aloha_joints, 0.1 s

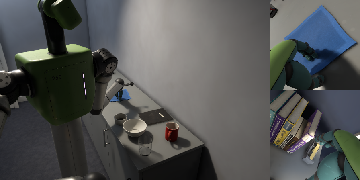R joints 54 34 -65 95 26 -84 73, 614 -177 898, 0 0 -100, 94 -35 0, 96, tips 15 -12 123, 21 106 124, 4 106 125, -13 107 122, -28 104 102. L joints -21 -2 114 91 -3 -69 40, -300 595 747, 1 0 -100, 87 -49 1, 44, tips 15 -26 125, 21 -84 125, 4 -87 125, -10 -34 63, -20 -35 59. Camera 846 -328 1552, -65 62 -44, 69 72 0
[-0.365, -0.035, 1.997, 1.593, -0.045, -1.206, 0.700, 0.46, 0.015, -0.026, 0.125, 0.021, -0.084, 0.125, 0.004, -0.087, 0.125, -0.010, -0.034, 0.063, -0.020, -0.035, 0.059, 0.944, 0.595, -1.126, 1.657, 0.451, -1.474, 1.280, 1.00, 0.015, -0.012, 0.123, 0.021, 0.106, 0.124, 0.004, 0.106, 0.125, -0.013, 0.107, 0.122, -0.028, 0.104, 0.102]

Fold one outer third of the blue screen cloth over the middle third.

[-0.304, -0.053, 2.011, 1.615, -0.127, -1.145, 0.702, 0.45, 0.015, -0.027, 0.125, 0.021, -0.085, 0.125, 0.004, -0.086, 0.125, -0.010, -0.034, 0.063, -0.020, -0.035, 0.059, 0.945, 0.594, -1.126, 1.657, 0.451, -1.475, 1.281, 1.00, 0.015, -0.012, 0.123, 0.021, 0.106, 0.124, 0.004, 0.106, 0.125, -0.013, 0.107, 0.122, -0.028, 0.104, 0.102]
